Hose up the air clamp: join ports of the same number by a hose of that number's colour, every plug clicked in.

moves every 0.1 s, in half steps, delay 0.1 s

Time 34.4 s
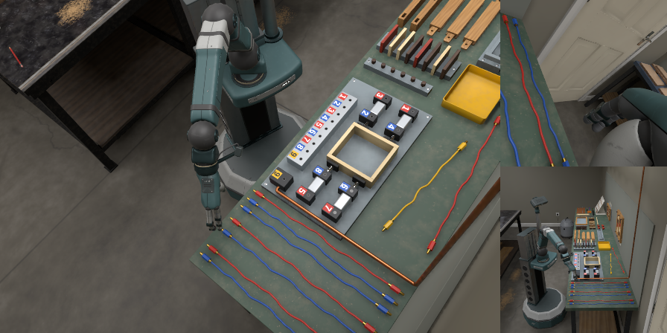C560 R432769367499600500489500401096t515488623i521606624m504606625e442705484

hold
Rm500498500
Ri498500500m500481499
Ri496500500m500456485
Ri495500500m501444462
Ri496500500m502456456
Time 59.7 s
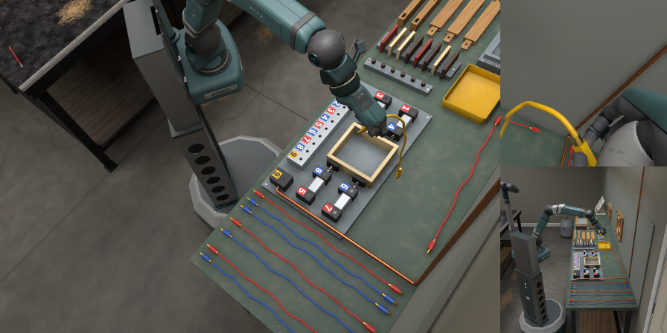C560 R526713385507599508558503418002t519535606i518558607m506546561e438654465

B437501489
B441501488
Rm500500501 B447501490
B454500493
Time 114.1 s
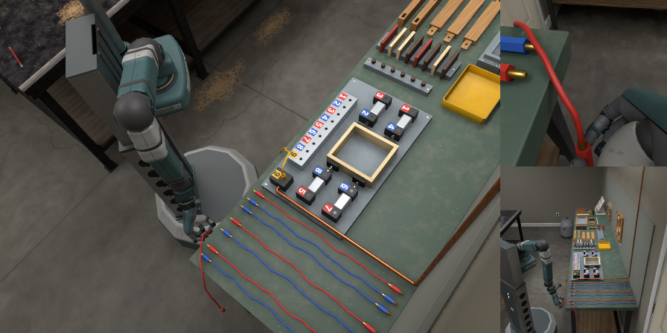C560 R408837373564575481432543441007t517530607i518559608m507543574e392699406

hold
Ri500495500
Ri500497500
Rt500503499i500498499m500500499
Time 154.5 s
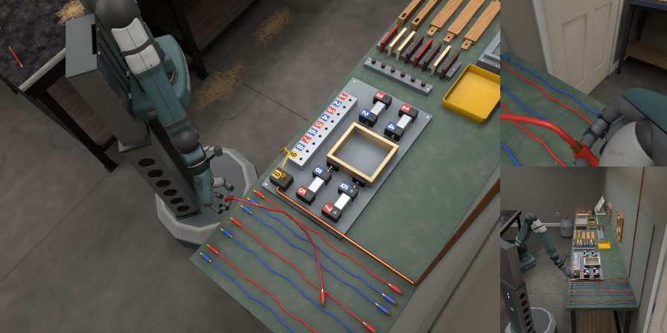C560 R436781377561579496463524410002t515533607i519554608m507545563e395657445

R463578538
R463580538501502504500
R461580538503502505500
R461578536
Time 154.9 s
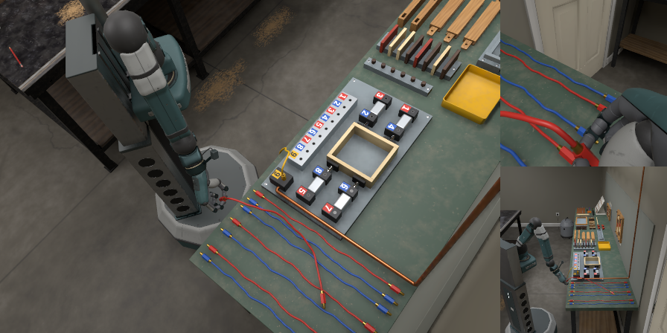C560 R429797385559581497462524411002t515533607i519554608m507545563e398663436

R463580538501502504500
R463580538501502504500
R465576535502504502500
R468572529502504502500
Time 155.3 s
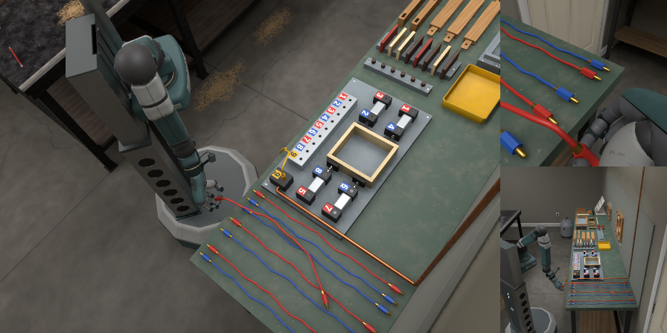C560 R420816394557582497459525412002t514533607i519554608m507545563e401679420

R478566521502502502500
R488560512
R493550505
R498538502t507524484
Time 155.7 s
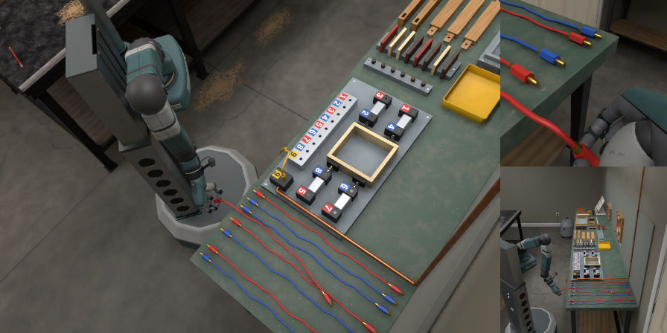C560 R417828397556583497458525413002t514533607i519554608m507545563e402691413

R498520498
hold
hold
R500500500
Rt505519488i505480484
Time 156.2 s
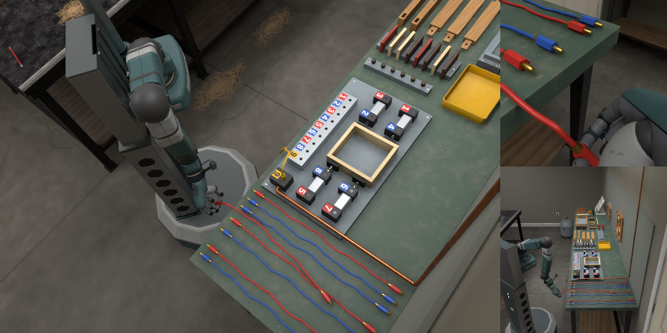C560 R417832397556583497458525413002t515533607i519554608m507545563e403696410

Rt502507497i502492496
Rt500499500i500501500
Rt500496500i499502500
Rt500495500i499504499
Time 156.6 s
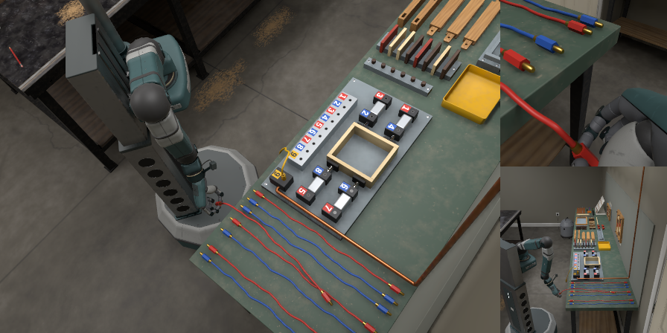C560 R417832397556583497458525413005t515531608i519557609m507545563e403696410

Rt500489500i498513498m500499505
Rt501489500i498514498m500498507
Rt502497498i499508499m500499508
R498498502t502503498m499499507
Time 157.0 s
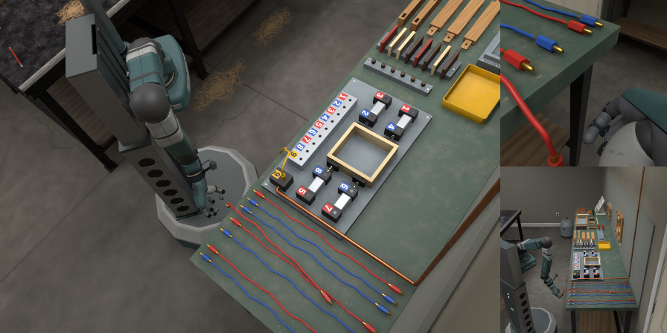C560 R417832397556583497458525413020t515521608i517568607m507544568e403696410

R485488505500504500500
R474480508502506502500t501503500i500499501
R475478506507500507500m500500501
R479482502514490515500i500499500
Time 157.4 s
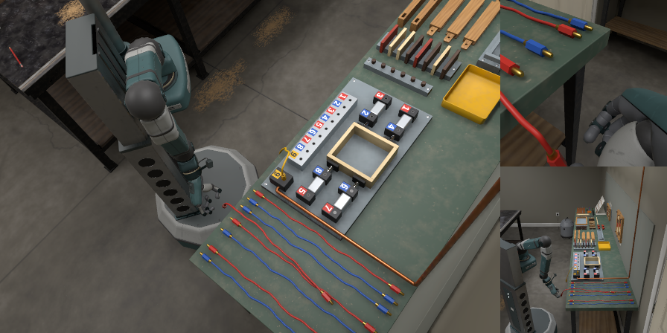C560 R413829398554584498456526414015t517526606i517568608m506543573e399692411

R484486499517484517500
R488488498519482518500m500500501
R490490498519480518500
R490492498520480516500
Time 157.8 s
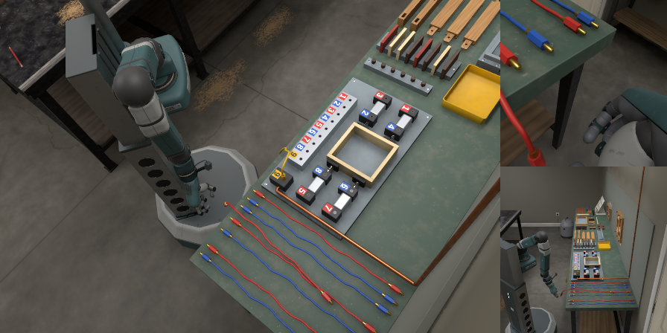C560 R410826399541590516464532413014t517526607i517568608m506543574e396683416

R490492498520482514500
R492492499518484511500
R494494499513486508500
R496498497507490505500
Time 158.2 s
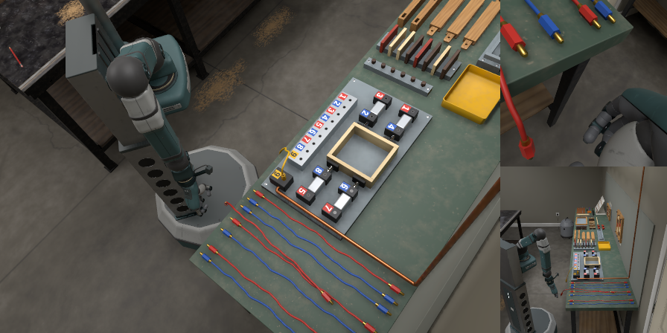C560 R408825399531590531471540413014t517526607i517568608m506543574e394679418

R498498500506496503500
hold
hold
hold
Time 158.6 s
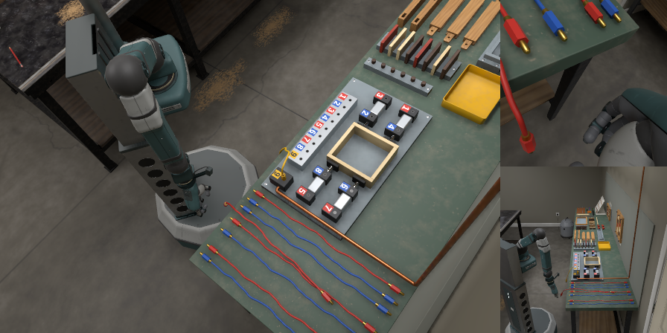C560 R407825399529589535473542414014t517526607i517568608m506543574e394679418

hold
hold
R498500498
hold
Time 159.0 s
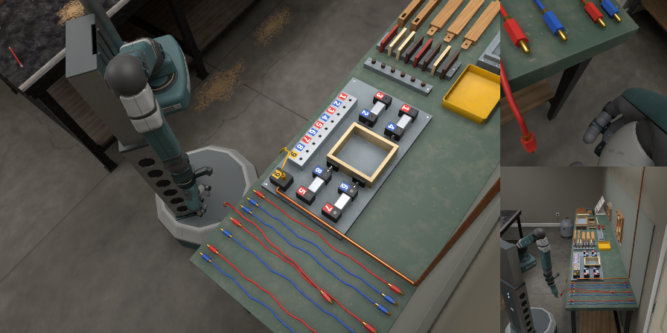C560 R407825399529589535472542414014t517526607i517568608m506543574e394679418

hold
hold
R504506503492502497500
R508512503487506494500
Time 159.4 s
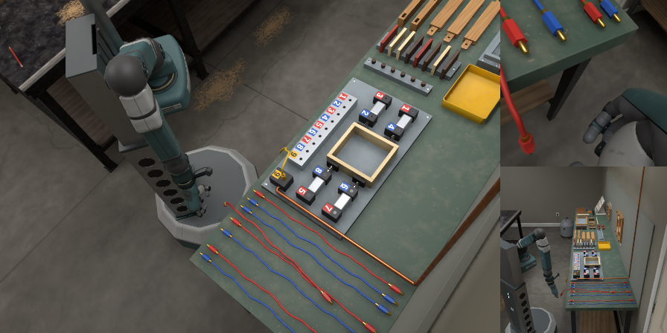C560 R407825399529590533472541413014t517526607i517568608m506543574e394679418

R513516504481510491500
R515520507476512486500
R515524507473514483500
R517524509475512483500
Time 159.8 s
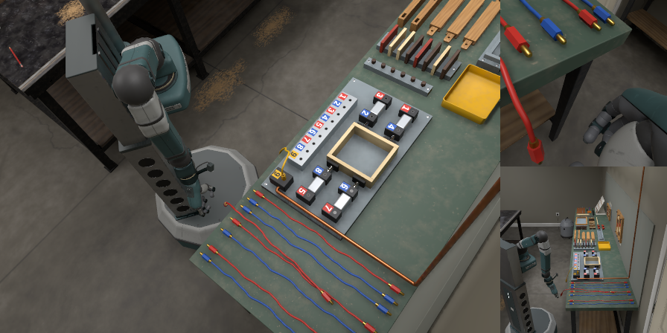C560 R411830399540591514468528410014t517526607i517568608m506543574e398687413

R521524508476510484500
R524522504478508484500
R529520497486502487500
R536516494493496495500
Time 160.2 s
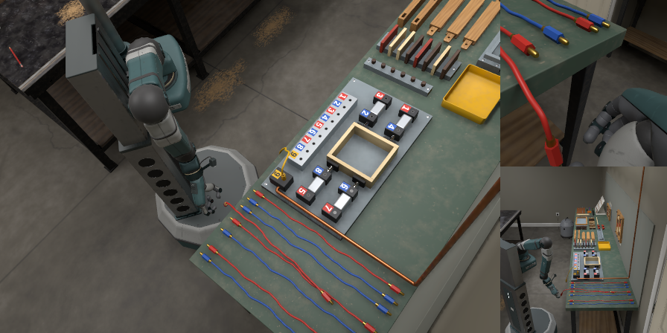C560 R416834399550586499466519408014t517526607i517568608m506543574e403699409

R534512492498492498500
R528510493500492500500
R517506497
hold
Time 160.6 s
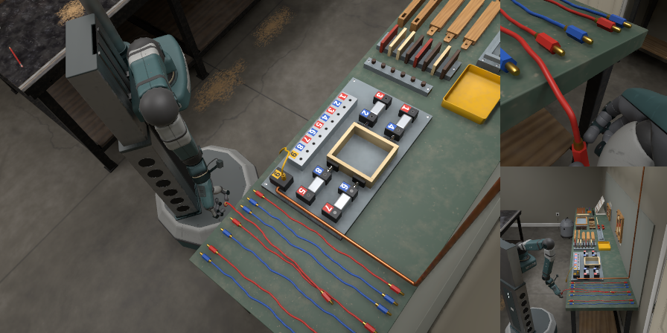C560 R422836398551586501471518406014t517526607i517568608m506543574e408701410

hold
hold
Rt500505500i500495500
hold
hold
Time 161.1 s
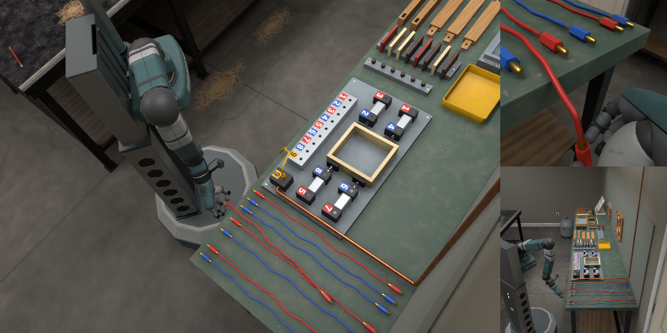C560 R422836398551586501471518406010t517529607i518564608m506543574e408701410

Ri500495500
Rt500501500i500495500
Rt500497500i501495500
Ri501495500
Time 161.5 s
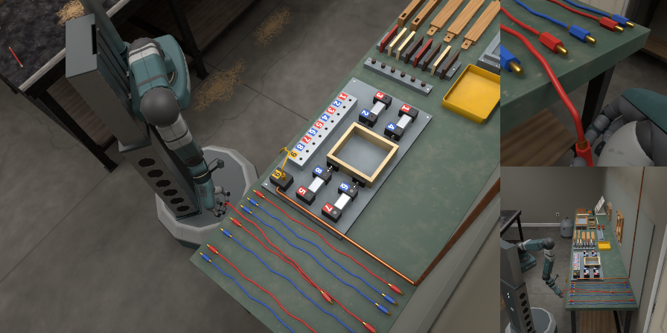C560 R422836398551586501471518406006t517531607i518560608m506543574e408701410

Ri501495500
Ri500495500
Ri500495500
Rt500501499i500499499
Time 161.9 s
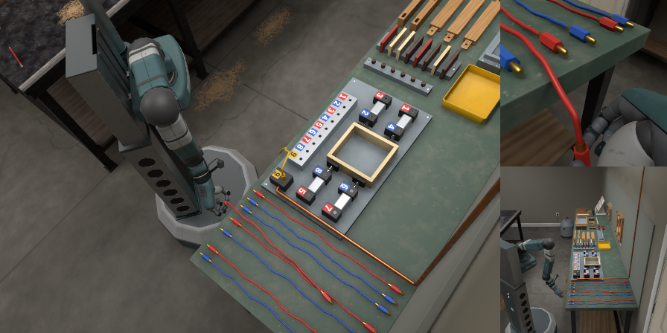C560 R422836398551586501471518406006t517528607i519555608m506543574e408701410

Rt500504499i500498498m500501499
Rt501506498i501496497m500500497
Rt501506498i501495497
Rt500506498i501493497m500500497
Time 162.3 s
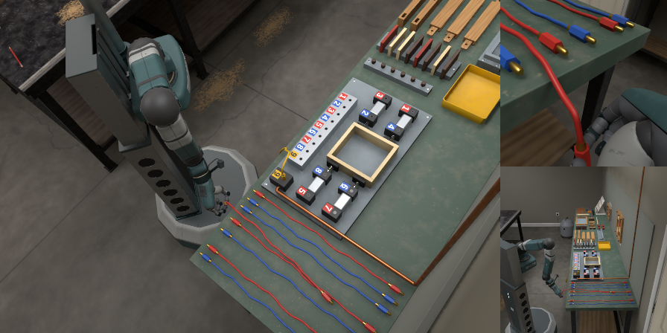C560 R422836398551586501471518406004t518531607i519555608m506543572e408701410

Rm500500497
Rt500504497m500500497
Rm500500497
hold
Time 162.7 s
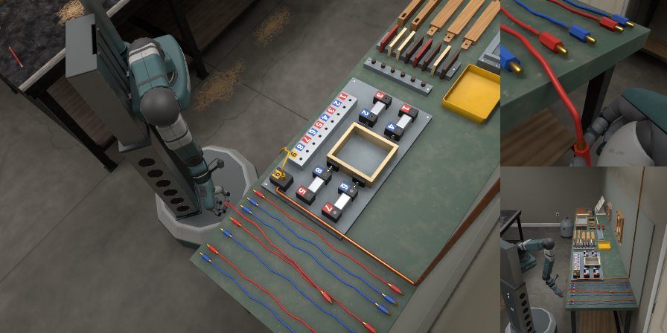C560 R422836398551586501471518406003t518532607i518556609m506543568e408701410

Rt501510494i503486491m500500497
Rt502518488i505479484
R503488496t503524483i507474478m500500497
R507466493498498500500m500501498
R512440488496496501500t503526482i507473477m500501498
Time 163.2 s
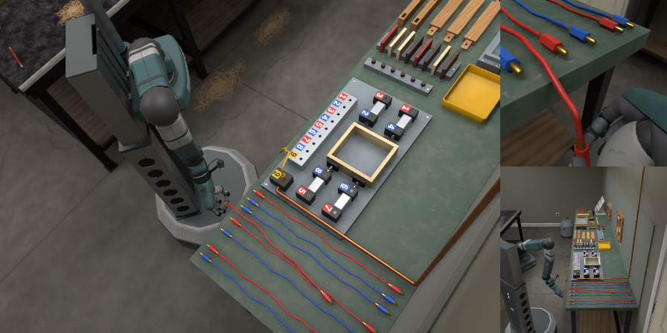C560 R423834398551586501471518406003t519532607i518556609m506543565e407697411

R519418485496494501500t502526482
R521406483496492501500m500501499
R523400484496492501500
R522398481495492503500
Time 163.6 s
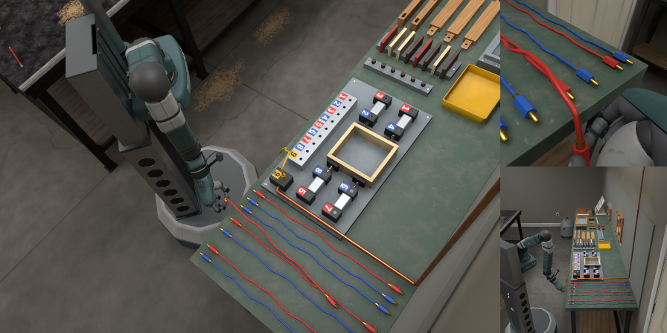C560 R426816394550587500475515404003t519533608i518556609m506545563e404677423

R522398481497490504500
R520398481497488506500
R520398481497488508500
R518398481499486508500
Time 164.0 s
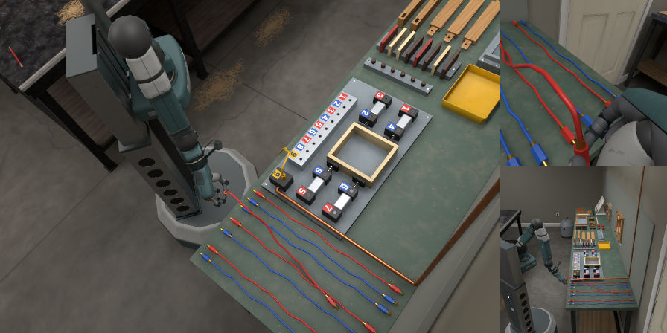C560 R430796391547588501481512402003t519533608i518556609m506545563e399663437

R518398479500486510500
R516398480500486510500
R516396480498484512500
R516398480498484512500
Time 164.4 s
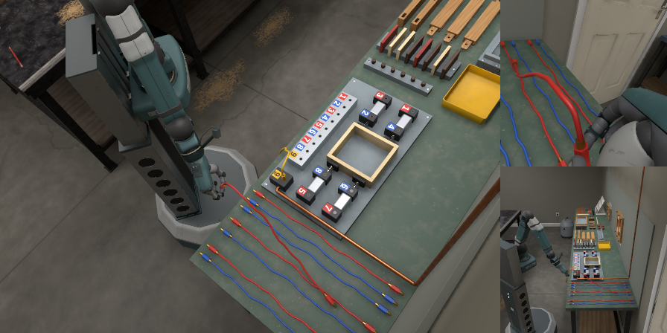C560 R433771386539592506492509401003t519533608i518556609m506545563e388649460

R516398480500484510500
R516398480500486510500
R516396480500484510500
R516398480500484510500
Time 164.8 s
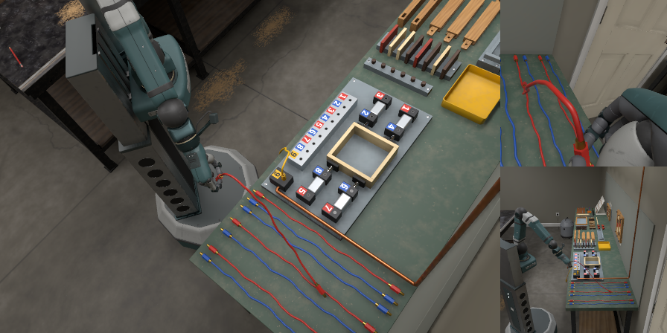C560 R436748381530595509503508400003t519533608i518556609m506545563e383646471

R515402482498484510500
R512406490497486508500
R509410497495490505500
R505418505494492501500
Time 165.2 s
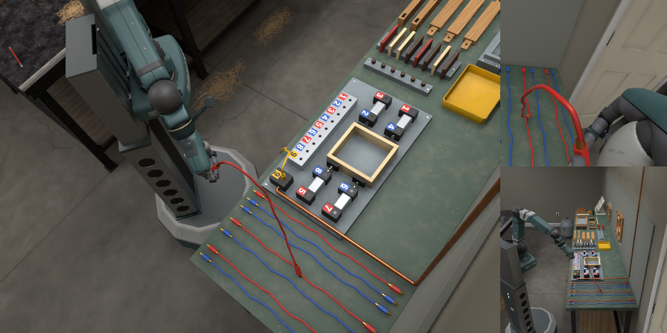C560 R438727378523597510513507401003t519533608i518556609m506545563e381645476

R504424511492492501500
R502428513492494499500
R502428514490494498500t501525481i507472475
R503426519490494498500
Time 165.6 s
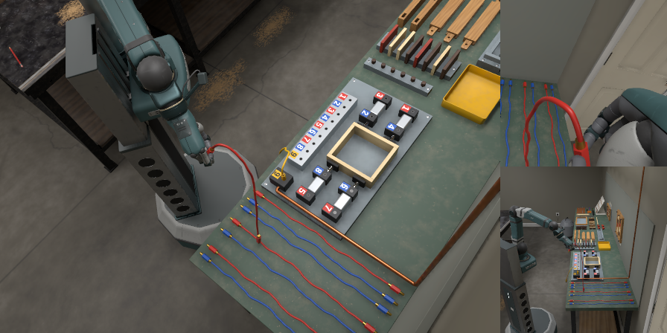C560 R438710380522597505518501402003t519533608i518557610m506545563e377645484

R504426523492492499500
R511432530492490499500
R521436540492488499500
R529446552496484499500
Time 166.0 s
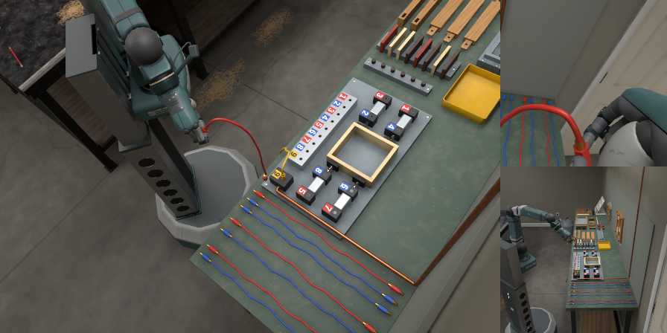C560 R440695386523597500525494403003t517533607i519557610m506545563e373645491

R538458562500482502500
R545472569504480503500
R552484574509478506500
R555492577511478506500
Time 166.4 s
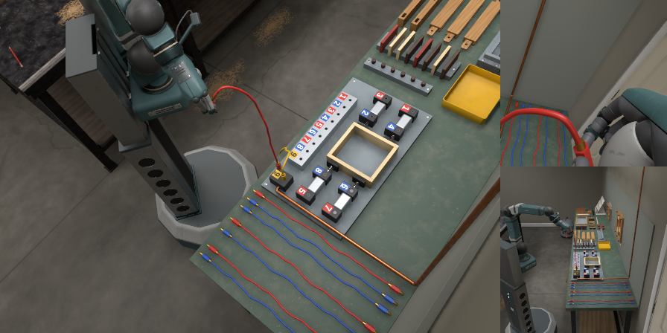C560 R448686400521598503538495408002t515534607i519557610m506545563e369646494

R557498579509478506500t504524483
R557500581506476503500
R557498581504476503500
R559498581504476503500
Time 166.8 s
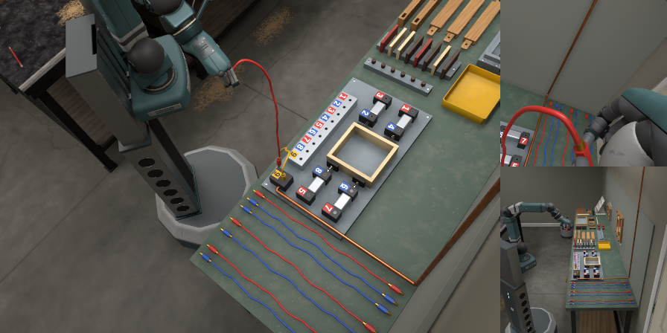C560 R458686416515598511554501416002t515534607i519557610m506545563e367646492

R559500581504474501500
R558502583502474500500
R556500585501476496500
R556500585499476494500
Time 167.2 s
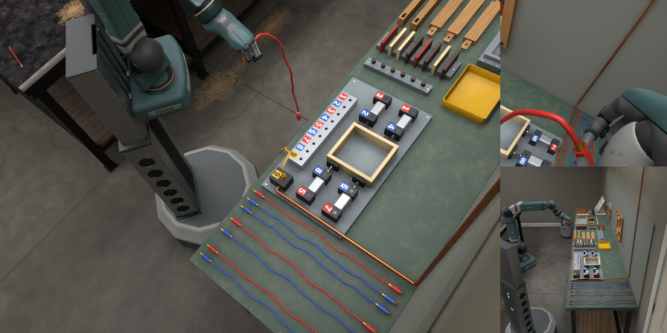C560 R468685431512598514567503426002t514534607i519557610m506545563e367646491

R553500580499476494500
R547500569501480496500
R537500553502486498500
R524502537502492498500
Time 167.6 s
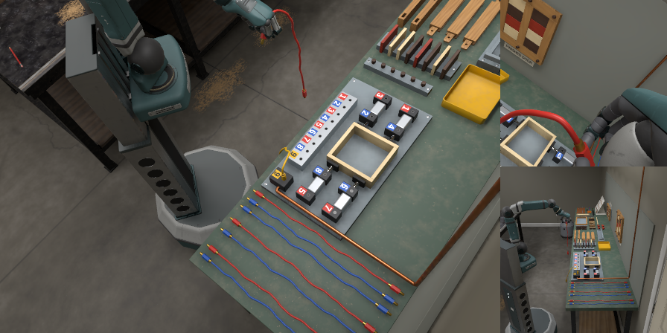C560 R480685448512598516579500439002t514534607i519557610m506545563e367646488

hold
R503500509
hold
hold
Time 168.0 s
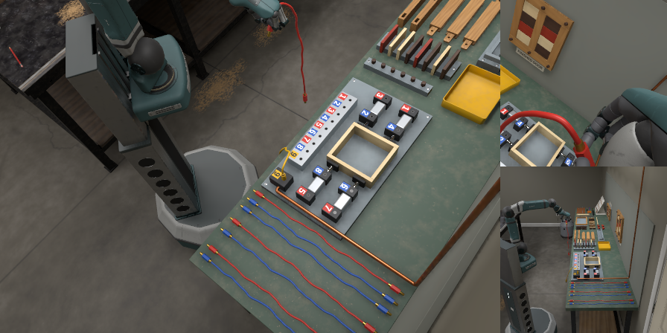C560 R482685451512598517581500441002t514534607i519557610m506545563e367646487

Rt506523483i507471473
hold
hold
hold
